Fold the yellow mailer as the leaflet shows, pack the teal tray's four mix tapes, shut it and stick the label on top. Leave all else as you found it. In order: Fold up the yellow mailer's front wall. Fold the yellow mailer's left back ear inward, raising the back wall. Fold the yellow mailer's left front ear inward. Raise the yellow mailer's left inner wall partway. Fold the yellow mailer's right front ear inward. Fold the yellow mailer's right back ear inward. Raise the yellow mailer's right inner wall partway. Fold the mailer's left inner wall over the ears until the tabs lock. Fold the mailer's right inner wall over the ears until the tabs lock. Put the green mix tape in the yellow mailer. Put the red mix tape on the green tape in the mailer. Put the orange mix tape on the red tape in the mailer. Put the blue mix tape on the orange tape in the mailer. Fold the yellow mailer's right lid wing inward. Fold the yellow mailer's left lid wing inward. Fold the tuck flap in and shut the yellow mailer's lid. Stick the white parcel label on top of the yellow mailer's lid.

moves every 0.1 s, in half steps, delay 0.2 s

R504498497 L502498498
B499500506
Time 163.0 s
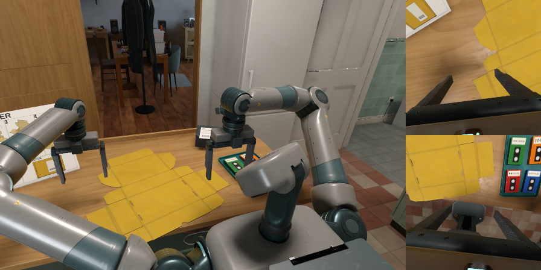C529 R528638427500600500595500531128e602586465 L402654435500600500595500531128e391601351

B495500520
R502498498 B491500539
B487501554
B486501560
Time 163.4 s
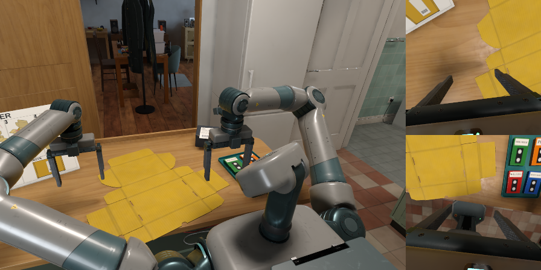C529 R526638425500600499594500534128e600585465 L399654429500600500594500535128e391601347

B486501557
B489500545
L507496505 B493500527
hold
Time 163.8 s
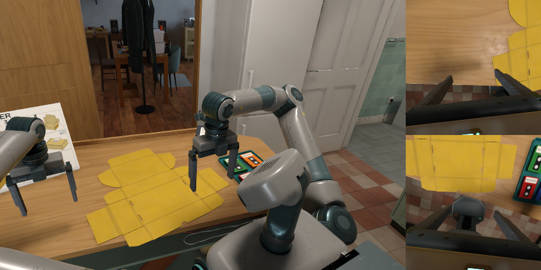C529 R513638414501600500587499549128e580585466 L388654397500600500587499549128e393601317

hold
hold
hold
hold
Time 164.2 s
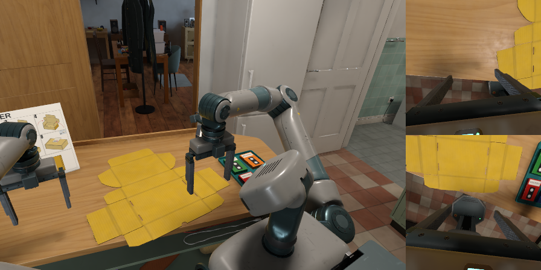C529 R512638413501600500586500551128e575586466 L388654392500600500586500552128e395600308

hold
hold
hold
hold
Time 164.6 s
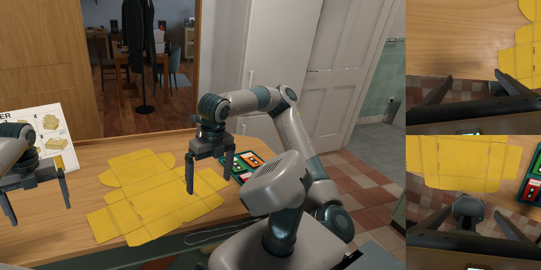C529 R512638412500600500586500551128e575585466 L387654392500600500586500552128e395601308

L502500502
L501502506504500501500
L500504512506500503500
L498508518508500503500
L498512527511502505500
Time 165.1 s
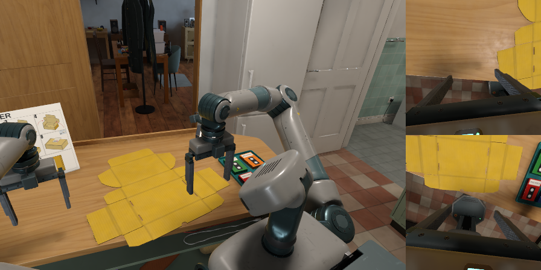C529 R512638412500600500586500551128e575586466 L387654392500600500586500552128e395601308

L496514533515502506500
L495516541517502508500
L494518547521502507500
L495518553523504507500
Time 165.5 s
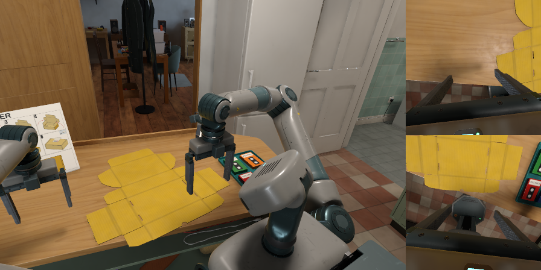C529 R512638412500600500586500551128e575586466 L386656396498600506586499551128e394602308

L496520559527506508500e494516499
L497518565530506510500e496512499
L499516571532506510500
L504512574536508509500
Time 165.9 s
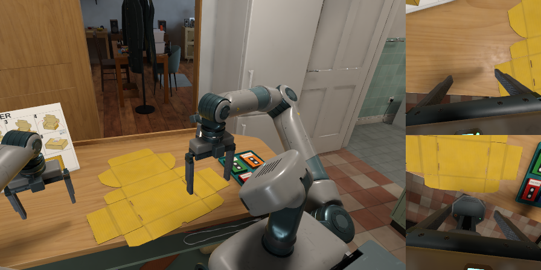C529 R512638412500600500586500551128e575586466 L385660405494598518587496549128e393605308

L507510580538510509500
L511506581542512509500
L517500584543514508500e491528495
L528492585545516508500e493526491
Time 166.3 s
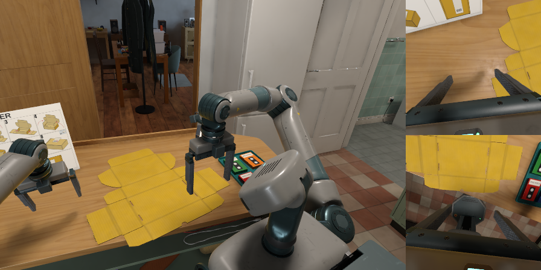C529 R512638412500600500586500551128e575586466 L385663417491593537589492544128e392608307

L536484584547518508500e493526491
L545478583551520507500e493530491
L555468577553522507500
L568462572555526505500
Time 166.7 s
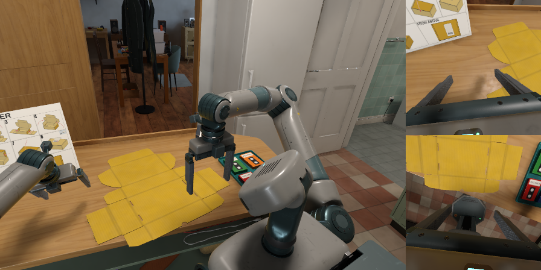C529 R512638412500600500586500551128e575586466 L389662431491581559593486534128e391612306

L579452564555528503500
L592442554557532502500e492536489
L603432543559534502500e494530487
L615420529561538504500e496526486
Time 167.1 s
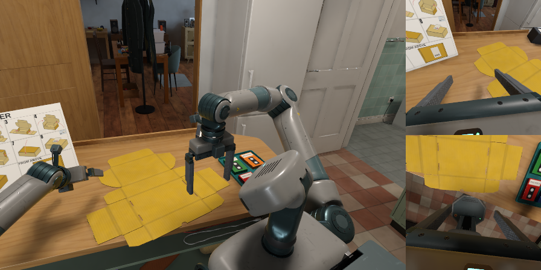C529 R512638412500600500586500551128e575586466 L397658442497563578597482519128e389617304

L625410513563542506500e496528488
L633396498566546511500
L641384483569552517500
L653374467572556529500
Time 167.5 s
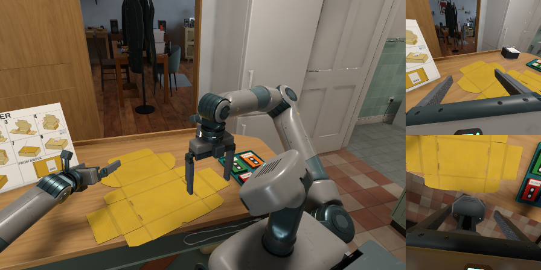C529 R512638412501600500586500551128e575586466 L415645449515530594598482490128e389622302

L663366448578560542500e498504512
L672368428584562555500e497502523
L674384410587562565500
L668408397590560573500
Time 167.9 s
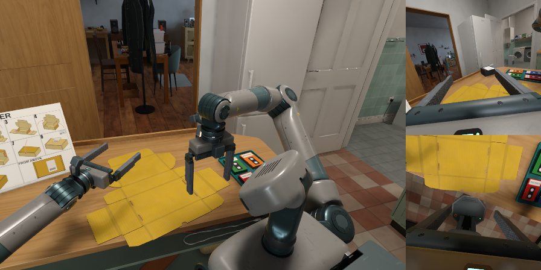C529 R512638412500600500586500551128e575586466 L439626445542497591591506458128e388624301

L658436388589558577500
L646464386587556579500
L630494384585556579500e499482540
L612520386583556580500
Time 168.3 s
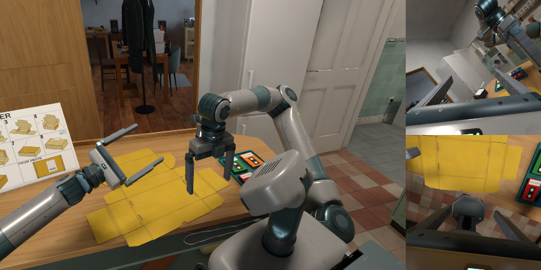C529 R512638412500600500586500551128e575586466 L466609429574480564561561449128e388623305

L590546391581556578500
L569566400577556576500
L549580411573556575500e504476544
L528588424569554576500e504480544
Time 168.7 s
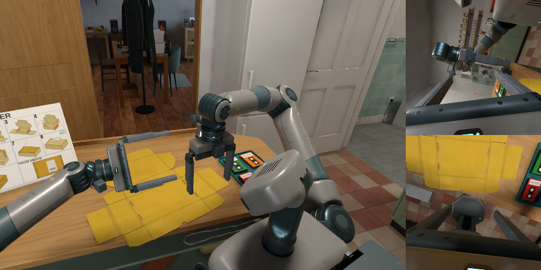C529 R512638412501600500586500551128e575586466 L485611410595495531512596477128e388620311

L506594437562554572500
L485594450558552571500
L469592462552550570500
L454584476549548566500e507480535
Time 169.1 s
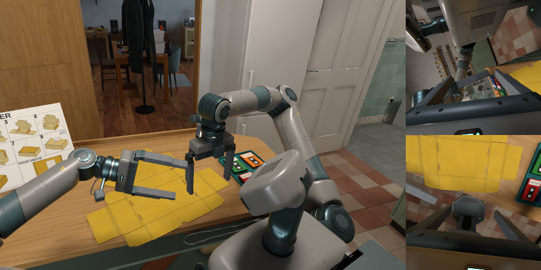C529 R512638412501600500586500551128e575586466 L490625396595529505470593520128e389617317

L444578487543544565500e507482535
L435568497539542561500e507486535
L428558504534538560500e506486531
L425546510530534557500e506486527
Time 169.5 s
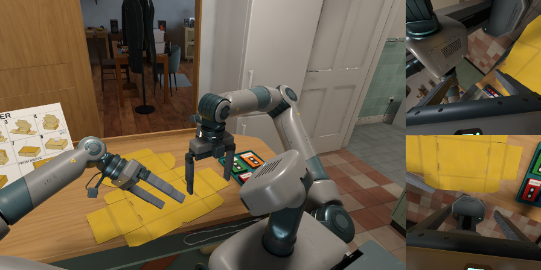C529 R512638412500600500586500551128e575586466 L483640391578563495450566556128e390613322

L423534514526532555500e505484526
L426524518523528551500e508484527
L428516520521524548500e507486523
L434510521518522542500e507488521
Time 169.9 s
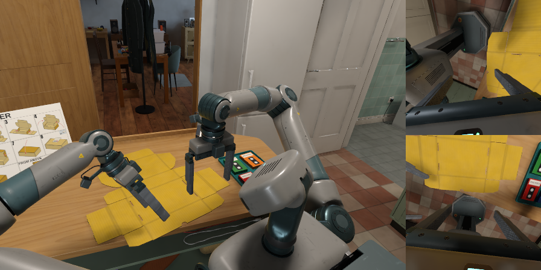C529 R512638412500600500586500551128e575585466 L471648393553585496447537577128e391611326

L438504520515518538500e507488519
L444498520513516535500e507490519
L452496519510512531500e504492518
L460494516508510527500e504492516
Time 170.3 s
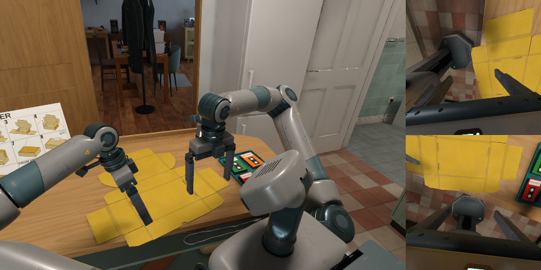C529 R512638412501600500586500551128e575586466 L460651396532595500451517586128e392609329

L465492513507508523500e504494514
L473492510504506518500
L481492507504504514500
hold
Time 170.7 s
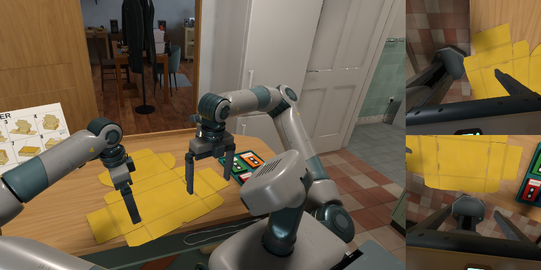C529 R512638412500600500586500551128e575585466 L451650399514599504456503590128e393607331

hold
L502498500
hold
hold
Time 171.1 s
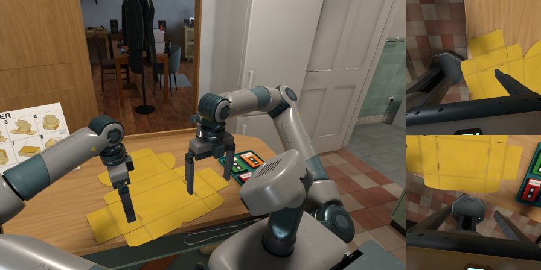C529 R512638412501600500586500551128e575586466 L448650400509599506458499591128e393607332

hold
hold
L504496499
L506496499
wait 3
L502498498
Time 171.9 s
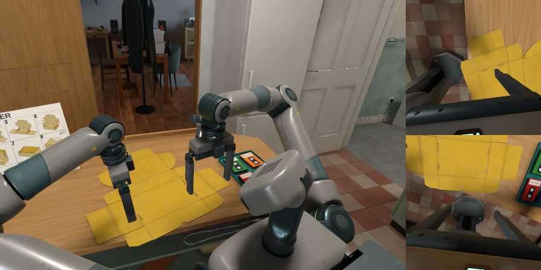C529 R512638412500600500586500551128e575586466 L449649400509599506458499591128e393606332

hold
R488508518496500497500
R463522551487498492500
R437538585480496487500e465580537
R421548605476494485500e460578532 L502500502500502500500
R418554608476494483496e456560518 L523516503501498504500
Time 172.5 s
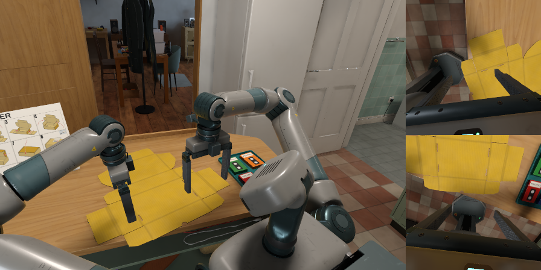C529 R509640416503600496586500552128e574588467 L449649400509599506458498591128e393606332

R419558604476494483500e450544505 L557544502501490508500
R419568592478496485496e437540496 L591570504502484512500
R422584579478496487500e429558497 L610586507500480514500
R424602567480496489496e417576497 L617588517500480514465
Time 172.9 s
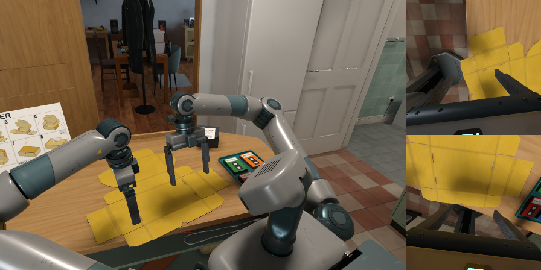C529 R495649434514597481584499555120e567599471 L453653400506600506455497589128e394606334

R425614555480496489500e408590492 L619584528500480512500
R437600541485496490500 L601566529501484510460
R461564523 L565540519501490506465
L531514506502496502500
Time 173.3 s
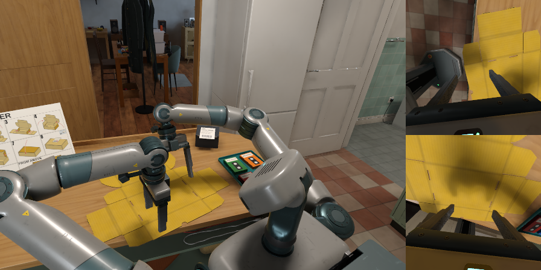C529 R482665445522592468582500557116e554610471 L472668404497600506446493584086e401601352

R498504498502500502500
R501498496
L502500500
L502500502
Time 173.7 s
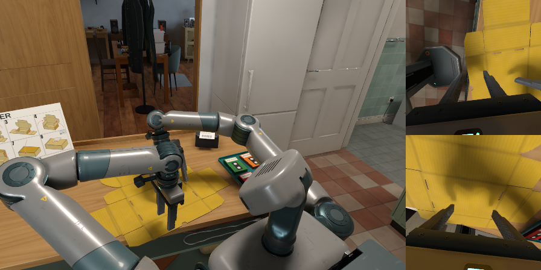C529 R479671447524591466582500557116e548616470 L477671405495600507443491582060e406599362

hold
hold
hold
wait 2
R504496497
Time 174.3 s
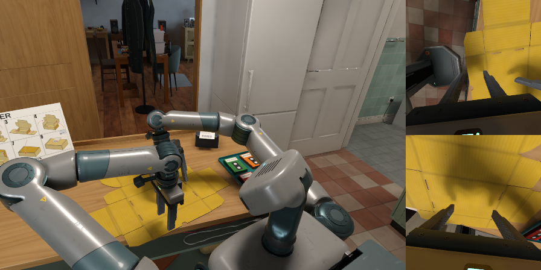C529 R479671447523591467582500557116e548616470 L477671405495600507444491582060e406600362

hold
hold
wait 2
R504526499 L502514500
R506550501 L502528502
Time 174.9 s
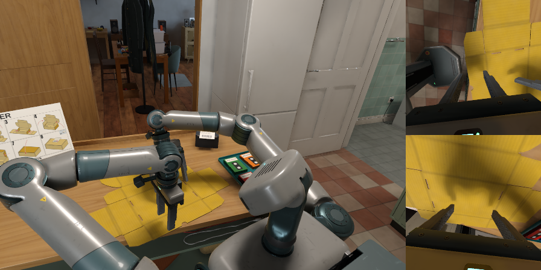C529 R479671447523591467582500557116e548616470 L477671405495600507444491582060e406600362

R506566501 L502542502
R506558501502500498500 L503542504
R504546499504500497500 L504530501
R502534498503500496500
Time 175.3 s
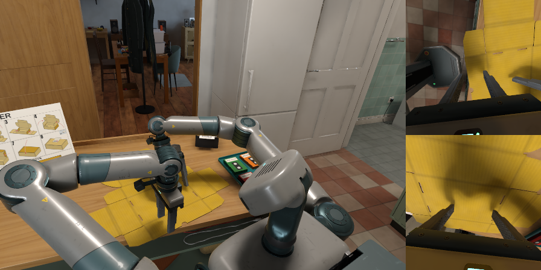C529 R479677447523591467582500557116e549620471 L477675405495600507444491582060e406602363

R502530498
hold
hold
hold
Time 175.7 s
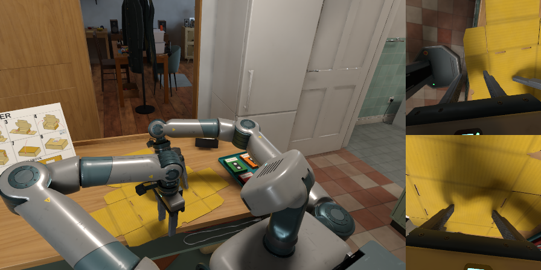C529 R479681448523591467582500557115e548622472 L478679405495600507444491582060e405604364

hold
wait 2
L496500503
hold
L496500503
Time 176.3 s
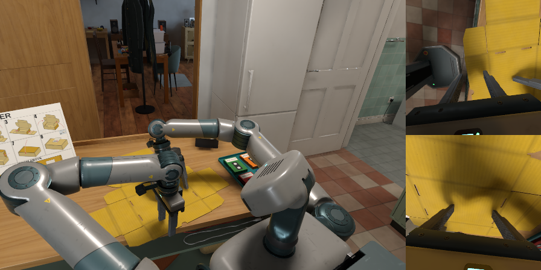C529 R479681448524591467582500557115e548623471 L478679406495600507444491582060e405605364

hold
L498498500
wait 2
R502526498 L498506500
R502524498 L498512502
L496518503
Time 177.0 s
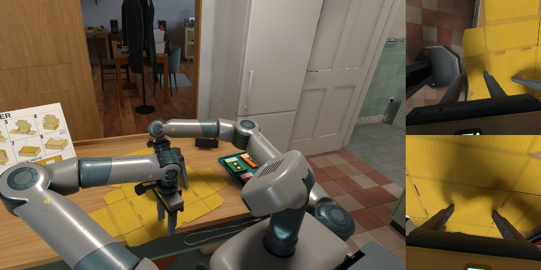C529 R479681448524591466582500557115e548623471 L477679406495600507444491582060e405605364

L497516504
L495510507
L491504511
R503524496 L490502513
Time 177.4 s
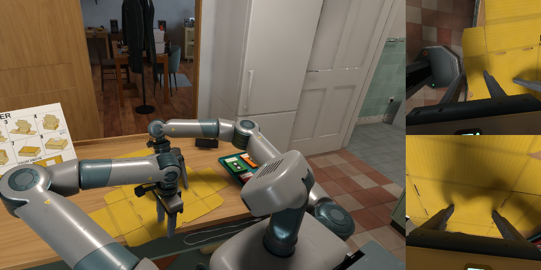C529 R479681448524591466582500557115e548623471 L477681406495600507444491582060e404607365

R505524493 L490500513
L493500511
L495500507
hold
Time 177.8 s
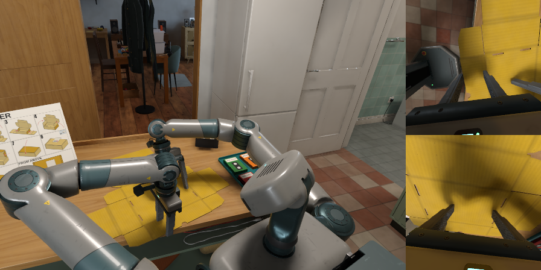C529 R479681448524591467582500557115e548622472 L476682408495600507444491582060e404608365

hold
L495496507
L495490507
L495482507
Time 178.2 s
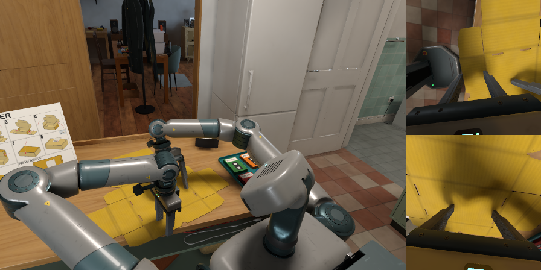C529 R479681448523592467582500557115e548622472 L476682408496600506444492582061e404608364

L493474509e505480493
L493468511
L492462513
L490460517
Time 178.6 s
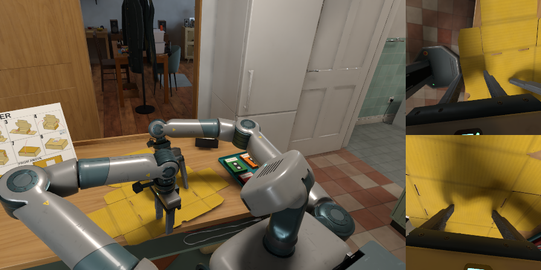C529 R479681448523592467582500557115e548622472 L475679408496600506444493582062e404607364

L490464517
L499484504
L507508491
L514536484
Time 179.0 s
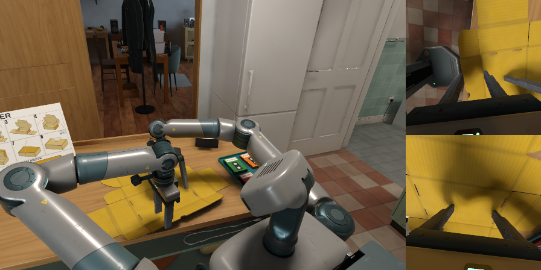C529 R479681448523592467582500557115e548622472 L474674410496600506444493582061e405604363

L512550484
L505542493
L497524506
L491498511
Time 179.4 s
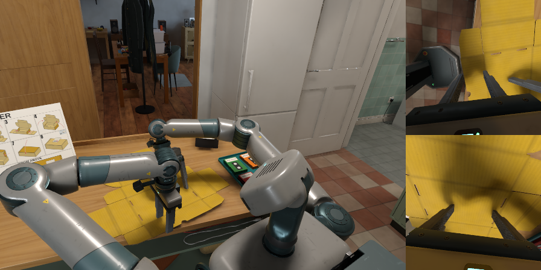C529 R479681448523592467582500557115e548622472 L476678408495600507444492582060e405605364

L491478511
L490462513e502480488
L485452520
L480448529
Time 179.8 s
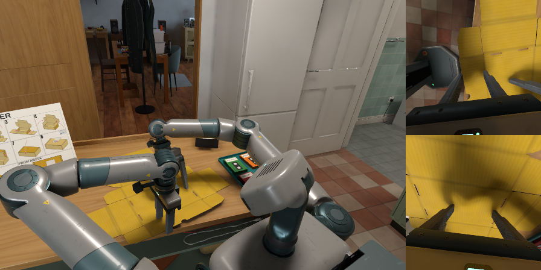C529 R479681448523592467582500557115e548622472 L475679409495600507444492582061e404607364

L473448536502500500500
R505524493501500494500 L468450545507500493500
L464454549514500486500
L461462552523500475500
